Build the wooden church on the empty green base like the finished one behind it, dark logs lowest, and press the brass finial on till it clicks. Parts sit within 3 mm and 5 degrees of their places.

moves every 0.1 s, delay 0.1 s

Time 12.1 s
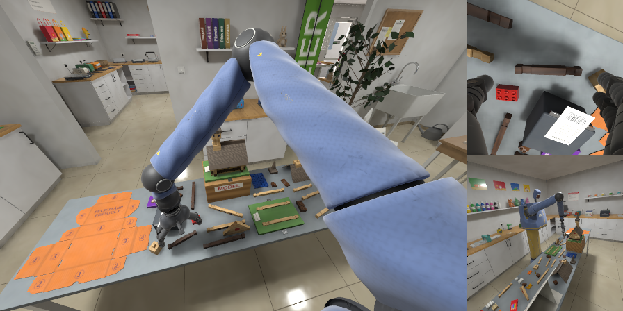C536 R440668337495600507414499449146t500415677i515583678m485583678e511507371

hold
R499499499
hold
R499499498
R499498498
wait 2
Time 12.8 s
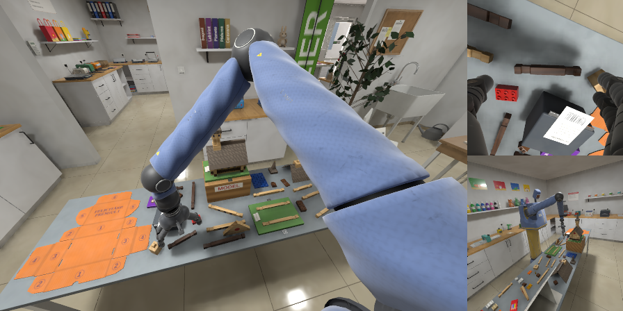C536 R440668336494600507414499449146t500415677i515583678m485583678e511507371

hold
R496505500
R493512500500499500500
R494520500500498500500
R496525500e490523503
R499528499e490523503
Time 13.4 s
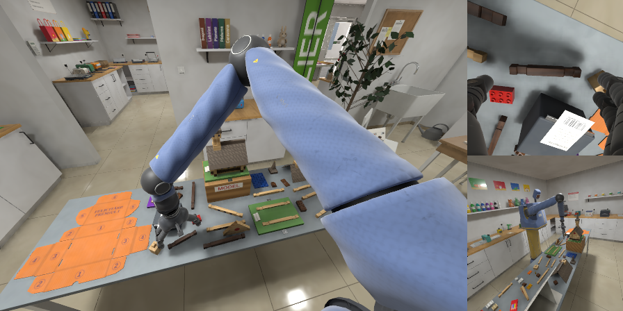C536 R438673337495600507415499448146t500415677i515583678m485583678e509512372

R499526499t500505500i500496500m500496500e493524504
R501523499t500513500i500488500m500485501e498526506
R500524499m500483502e491528504
R499520499t500501500i500500501m500488504e480521498
Rt500503501i500499501m500482507
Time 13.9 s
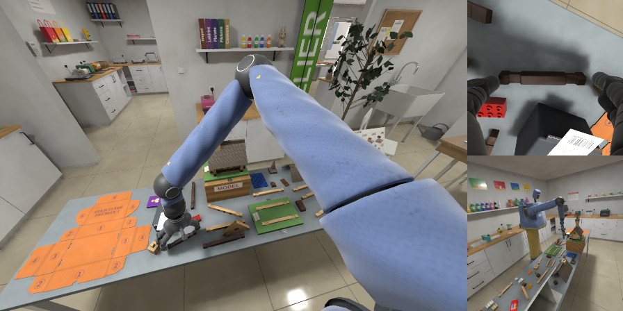C536 R436682337486599505415491448133t500426677i515573678m485589672e513522378

hold
Rt500505501i500496500
Rt500504501i500497500m500481507
Rt500504501i500497501m500481507
Rt500504501i500497501m500480507
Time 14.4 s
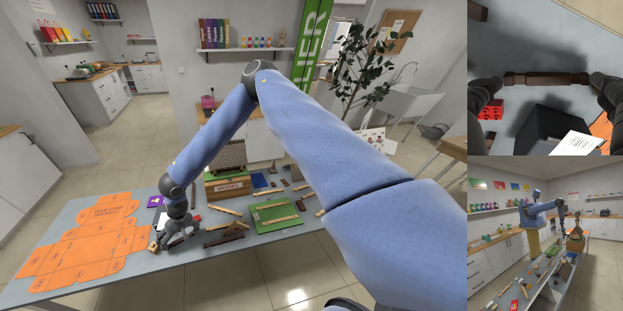C536 R436682337484599504416488448128t500429678i515572679m485587673e517524379

Rt500504500i500496500m500479506
Rt500504500i500496500m500478507
Rt500505500i500496500m500477507
Rt500505500i500496500m500476507
R501513499t500503500i500498500m500477507
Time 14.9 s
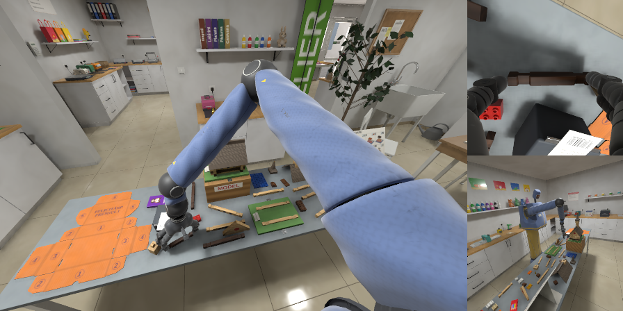C536 R436682337483599504416488448119t500435679i515567680m485587673e517524379

R501506499t500494500i500505500m500483507
R501501499t500483499i500514499m500492506
R500502499t500479498i500518498m500497504
R500503499t500484498m500496504
R500501499
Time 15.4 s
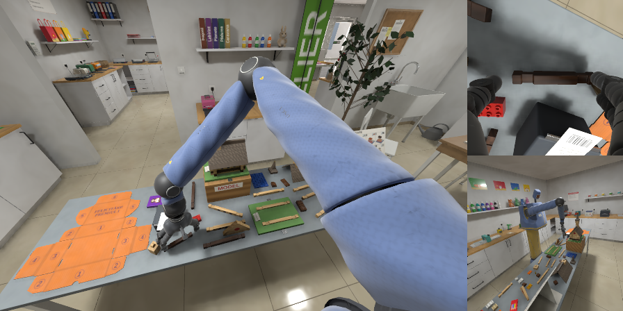C536 R437681337487599504415491448137t500423678i515577679m485587675e515522377

R499497498m500494504
R499490498m500492504
R499483499m500492503e485482490
R499477499m500496501
R500476498m500501499
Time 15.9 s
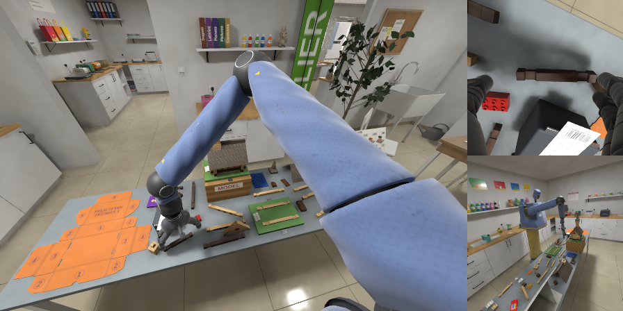C536 R438677337493600506415497448146t500415677i515583678m485582680e511517374

R500481498
R500487499
hold
R499498499m500501499
hold
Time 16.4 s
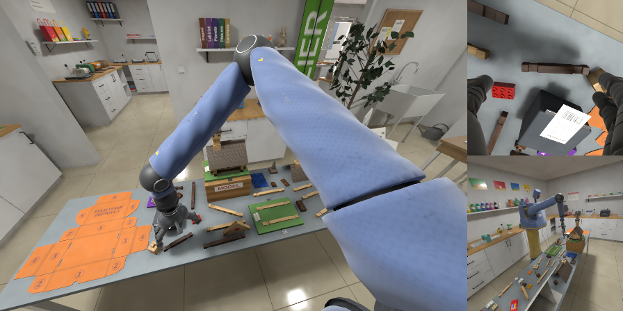C536 R438668337494600507415499448146t500415677i515583678m485583679e512510373

hold
R493501496499500499500
R486504493497499497500
R486514493495499496500e485515500
R491525496495499497500e487523502
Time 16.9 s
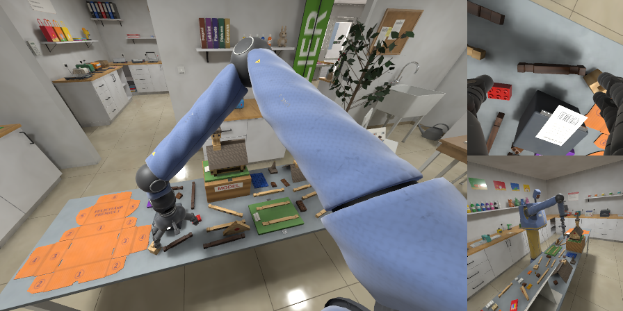C536 R435669336496600505415499447146t500415677i515583678m485583678e509512372

R496531498497499498500e491528505
R499531498t500504500i500495500m500495500e493529505
R500525499t500512500i500487500m500486501e495523504
R501527499e485520499
R500524499t500508500i500495500m500485504
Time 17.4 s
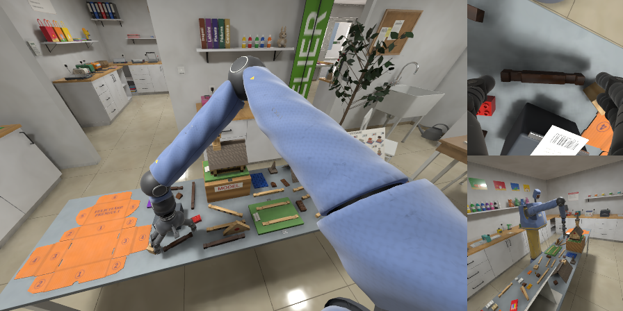C536 R432680335494600498416494446140t500420677i515577678m485588674e509523376

Rt500501500m500486506
Rt500497501i500497501m500482507
Rt500500502i500494501m500480508
Rt500502501i500493501m500479508
R499516498505501487500t500505500m500478507
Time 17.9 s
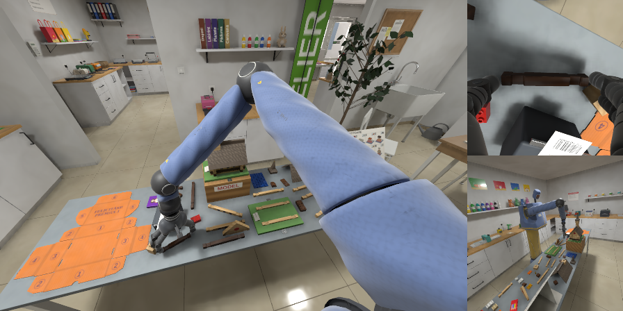C536 R432682335488599495417487446133t500424678i515569679m485588672e514526378

Rt500505500i500496500m500478507
Rt500504500i500497500m500477507
Rt500504500i500497500m500476507
Rt500505500m500475507
Rt500506500i500497500m500475507
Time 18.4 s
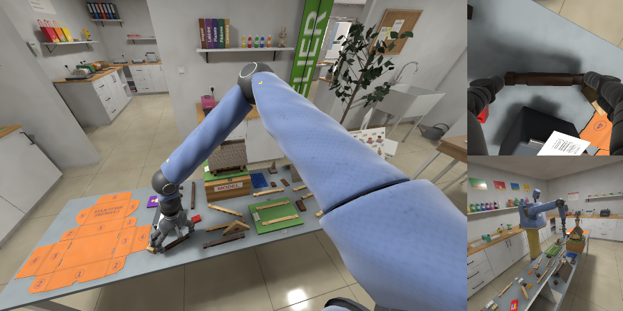C536 R431682335487599494417486446122t500431678i515563679m485586672e514526378

R501514499i500499501m500477507
R501507499t500496501i500506501m500482508
R501502499t500485500i500516500m500492507
Rt500483499i500520498m500497505
R501505499t500486498i500515498m500497504
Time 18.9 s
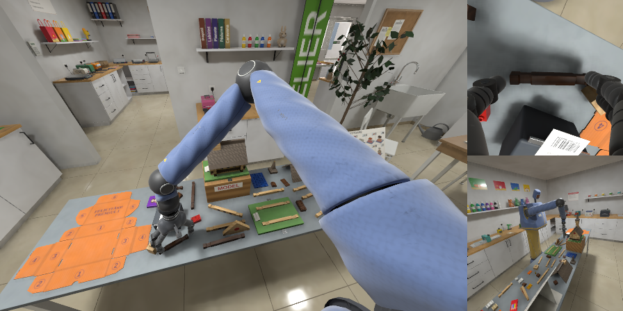C536 R432681335490599495416489446125t500429679i515568680m485586674e513524377

R500503498t500492498m500496504
R499498498t500496499m500494504
R499492498m500492504
R500485498m500491504e482482489
R500478498m500493503
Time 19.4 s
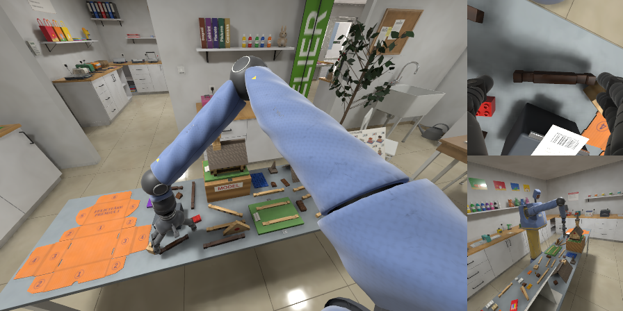C536 R433679334495600497416494447148t500415677i515583678m485588677e509521375

R500476499m500499500
R500480499m500502498
R500487499m500503498
R499494499
hold
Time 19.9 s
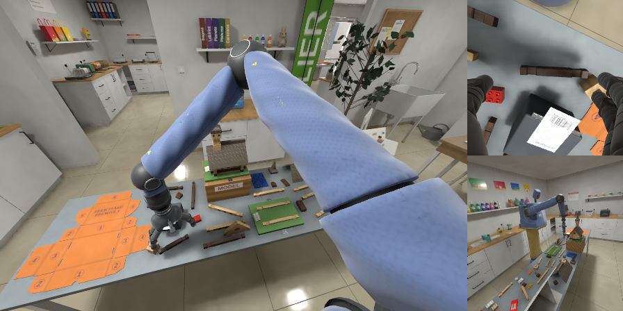C536 R433669334499600499415499447145t500415677i515583678m485582679e508513372

hold
R490496495
R479492491500500501500e487498495
R467487487499500502500e482497492
R459486484498500503500e480500492
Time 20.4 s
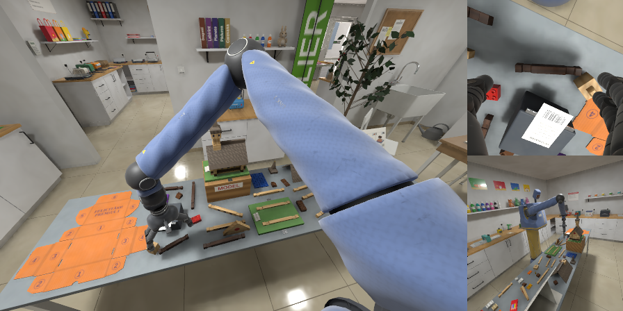C536 R429667333498600499415498447145t500415677i515583678m485583678e505512370

R459490483498500503500e480505493
R464499485498500503500e481510495
R473511489498499503500
R481522493499500503500
R491535496499500502500
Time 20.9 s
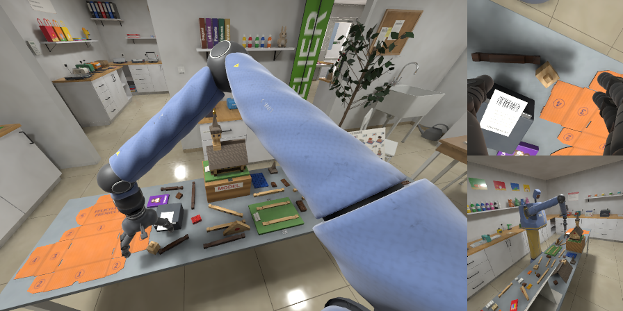C536 R410665326494600496416493446146t500415677i515583678m485583678e494514367

R496542498e490535504
R499537499500500501500e494531504
R500525498e500530506
R503512495e508526509
R505504492e508518507
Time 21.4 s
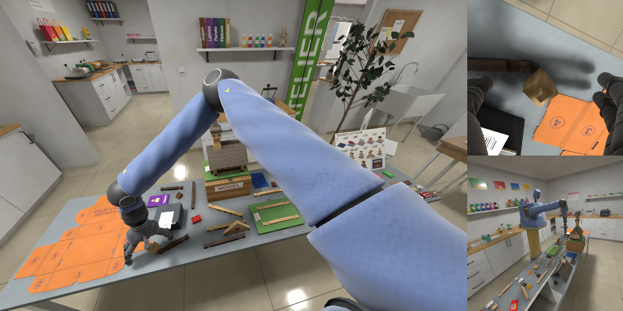C536 R408682325492600495416491447146t500415677i515583678m485583678e490530369

R506500491e505511504
R505498491e503504502
R505499490
R505500490
R505499491
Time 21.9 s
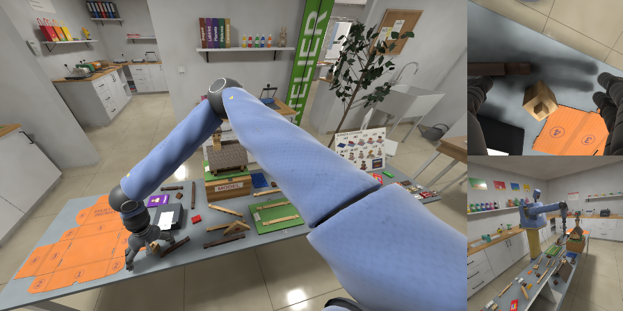C536 R410684321492600495416490447146t500415677i515583678m485583678e492535371

R505499492
hold
R500496499
R499489501
R500482500
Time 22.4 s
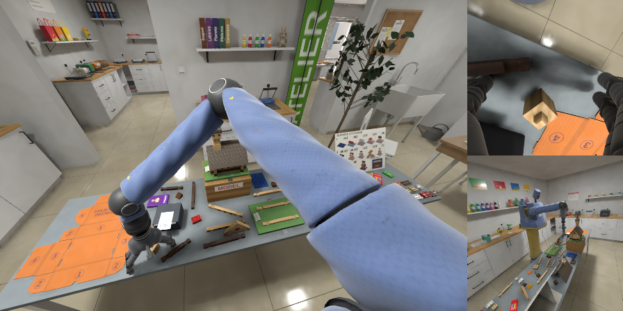C536 R412684318492600495416490447146t500415677i515583678m485583678e493535371

R504477500e507480500
R511476502501500499500e509478500
R522479506502500497500e515479503
R533484509502500496500e520483505
R539489512502500496500e522483505
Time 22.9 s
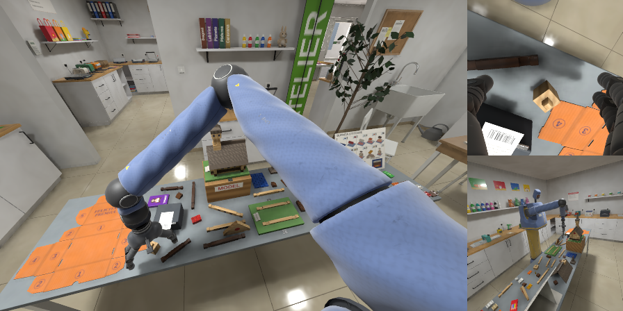C536 R415674319493600496416492447146t500415677i515583678m485583678e497526371

R538494511502500496500e522488506
R528501508502500497500e515496505
R516505504501500498500
R506505501
hold
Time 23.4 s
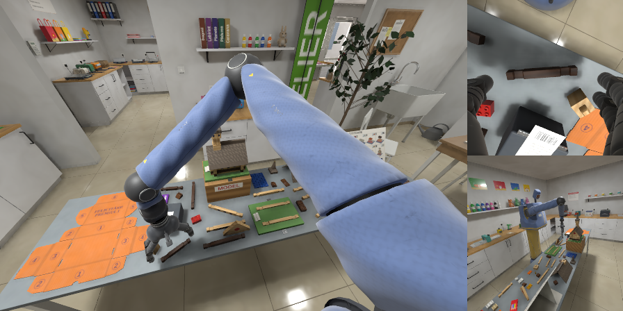C536 R433672325498600499416498446146t500415677i515583678m485583678e506521374

hold
hold
R499506500500494499500
R499515502500489499500
R499524501501490500500
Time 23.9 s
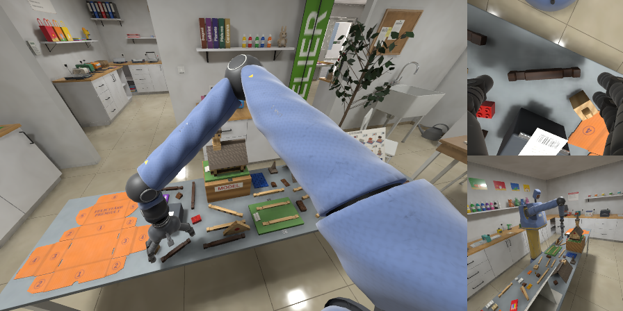C536 R433673325499600499417499444146t500415677i515583678m485583678e505521374

R499527500501494500500t500505500i500496500m500496500
R500523499t500513500i500488500m500488500e493518501
R500516499e496513501
R500508498500500501500t500501500i500499500m500499500e500507501
Rt500504502i500499501m500499501e503504502
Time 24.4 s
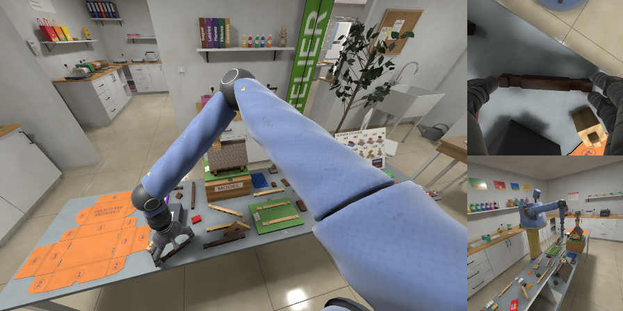C536 R434685326500600500423500436129t500423676i515574678m485574678e502530374

Rt500510503i500495502m500495502
Ri500493502m500493502
Rt500512501i500490501m500490501
Ri500490501
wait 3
R499489499
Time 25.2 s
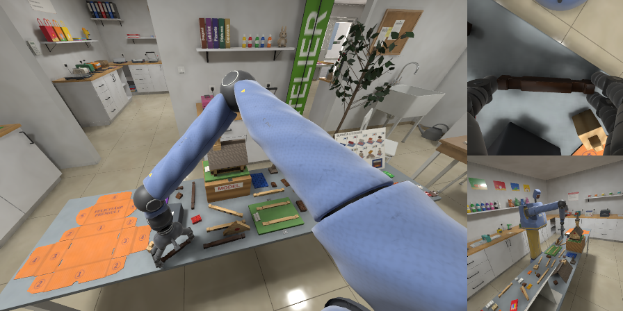C536 R434686326499600500423499436127t500425677i515574678m485573679e502531374

R500478499
R502469500500499500500
R505465501500497499500e512471498
R512466505500495499500e517469498
R519469507500494500500e526473501
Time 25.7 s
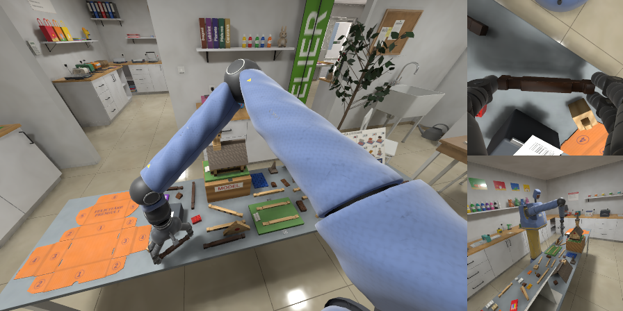C536 R434677326499600500424499435127t500425677i515574678m485573679e506521374

R527474510500493500500e534476504
R535477514500491499500e539476504
R545482517500488499500e548480505
R551485519500486499500e556482506
R555489521500485499500e560484505
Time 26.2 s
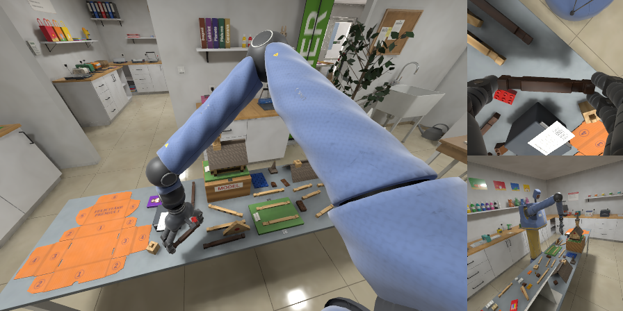C536 R448662331499600500434499425127t500425677i515574678m485573678e524507375

R556492522500484499500e562487503
R557494522500483499500e563489500
R558495522500482499500e564490497
R558495522500482499500e564491494
R557495522500482499500e565493491
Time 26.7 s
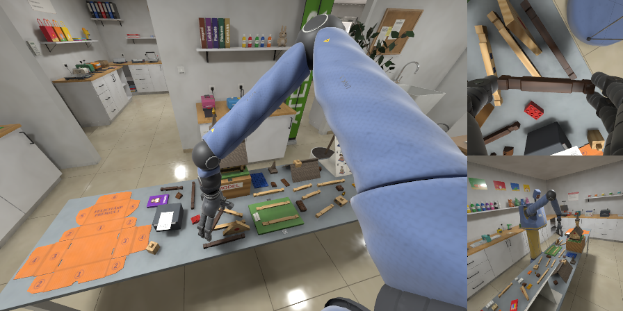C536 R481658344499600499462499407127t500425677i515574678m485573679e557500375

R557495521500482499500e565495488
R556496521500482499500e563497486
R554498521500484499500e559500485
R551502520500485499500e554503484
R547507518501487499500e548506485
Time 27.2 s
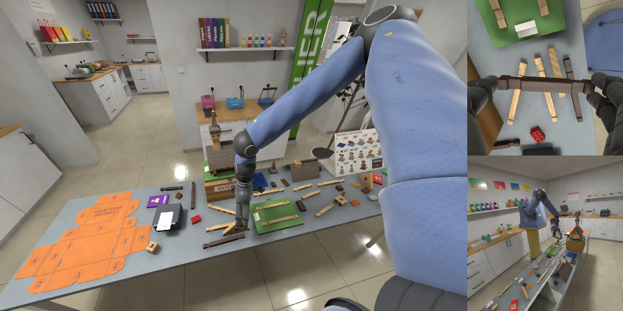C536 R510657356499600499494499400127t500425677i515574678m485573679e590498369

R542510516501489499500e542512488
R535515513501491499500e544526492
R529520511500492499500e546543495
R523527508500493499500e542554498
R518530507501494500500e535556498
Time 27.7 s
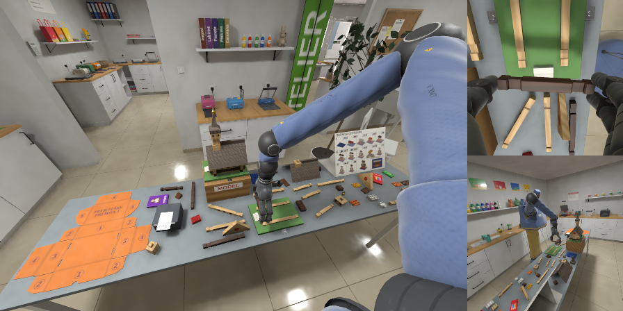C536 R530662364499600499512499401127t500425677i515574678m485573679e615508363

R510528503501495500500e526549499
R504521501501497500500e515540500
R500511499e508523500
Re504510499
hold
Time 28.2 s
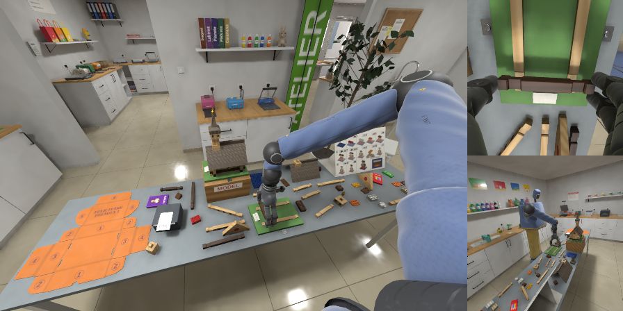C536 R537677366500600499521499402127t500425677i515574678m485573679e626530362

hold
hold
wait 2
R499498500
hold
hold
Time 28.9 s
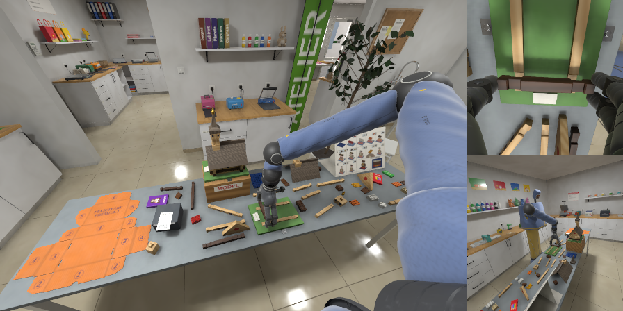C536 R537677367500600499521499402127t500425677i515574678m485573678e626530362

hold
R499503499500499499500e501508501
R499507499500498498500e500514503
R499509499e502518502
R499508499e505517500
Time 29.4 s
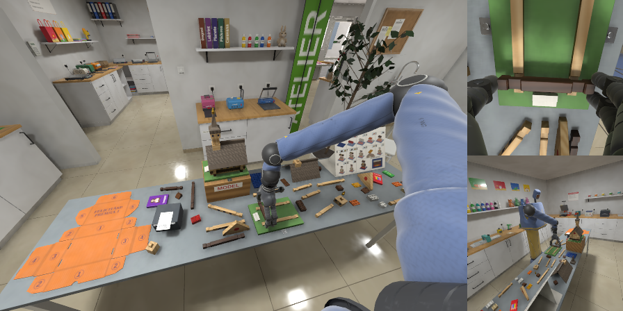C536 R537679367501600499523499403127t500425677i515574678m485573679e626532363

R499507498e506517499
R499505498e507515498
R499503499e506510498
Re502506499
hold
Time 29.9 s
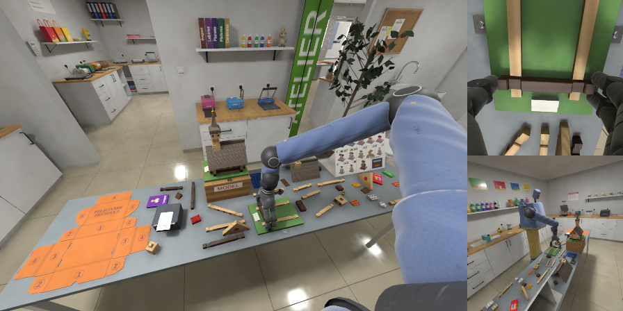C536 R537682367501600499523499403127t500425677i515574678m485573678e627539363

hold
R500499499t500508501i500493501m500494501
Rt500503501i500498501m500498501
Rt500499500i500501500m500501500
Rt500498500i500502500m500502500
Rt500497500i500503500m500503500
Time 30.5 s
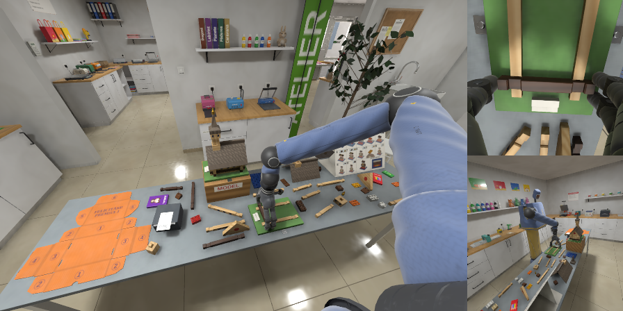C536 R537682367501600499523499403129t500424677i515576678m485575678e627540363

Rt500496500i500504500m500504500
Rt500493500i500507500m500508500
Ri500504500m500506500
Ri500502500m500503500
hold
R499497498
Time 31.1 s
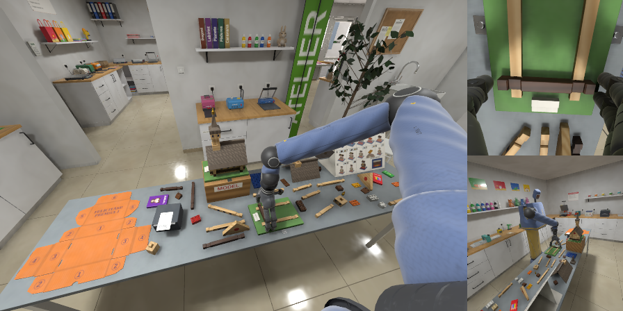C536 R537682367501600499523499403146t500415677i515583678m485584678e627540363

R499488498e508504495
R499476499500499500500e514504491
R496465499500497500500
R492459498500495500500
R484459497500494500500
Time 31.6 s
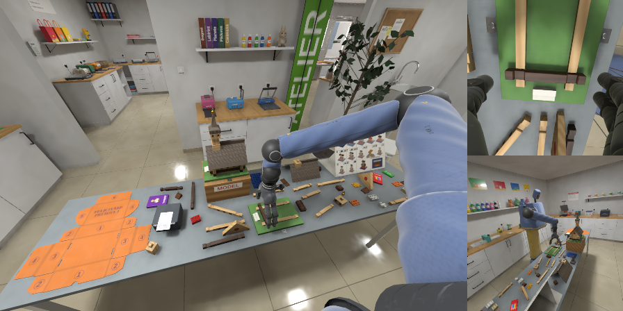C536 R536672367501600499526499403146t500415677i515583678m485584678e630539361

R479464496500493499500
R473472496500493499500
R468479495499492500500e473485513
R461485494499491500500e467486517
R455490494500490500500e459490520
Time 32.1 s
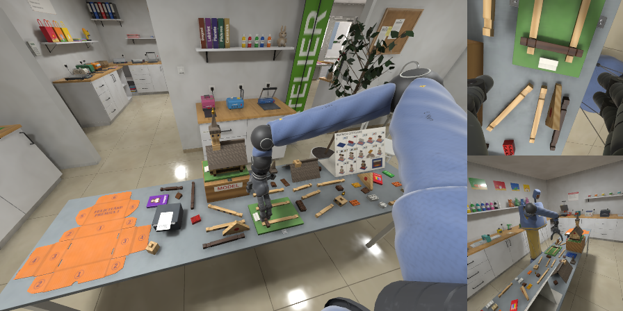C536 R523656365501600499538499408146t500415677i515583678m485584678e622528365

R448496493500488500500e450496523
R444501492500486500500e445502524
R440504494500484500500e440503523
R438506496500483501500e439504519
R436505501500482501500e440506516
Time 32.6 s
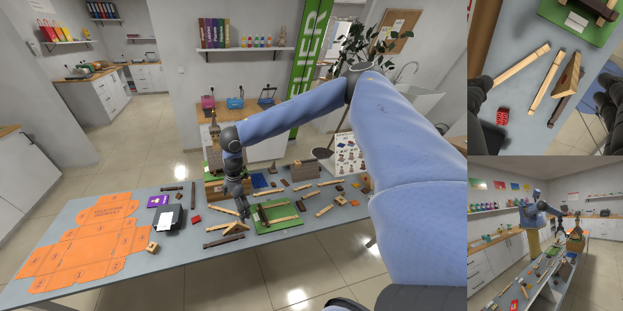C536 R498657362502600499558498418146t500415677i515583678m485584678e593526377

R437505505500481501500e440505512
R438505510500481501500e444505509
R439505514500481501500e446506506
R441505519500482501500e447505503
R442505523501482501500
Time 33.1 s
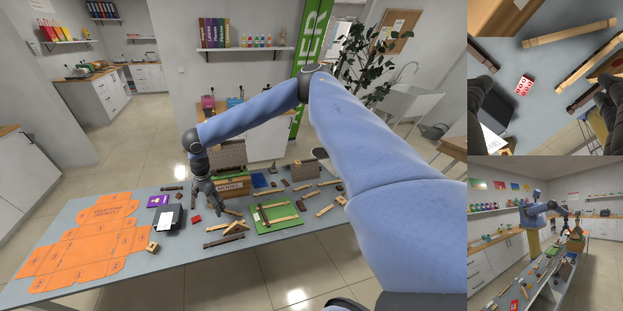C536 R463660367502600499584498446146t500415677i515583678m485584678e560527383

R443505528501481501500
R443505530500481501500
R444504533501482501500
R445504535501483501500e448503492
R447503537501484501500
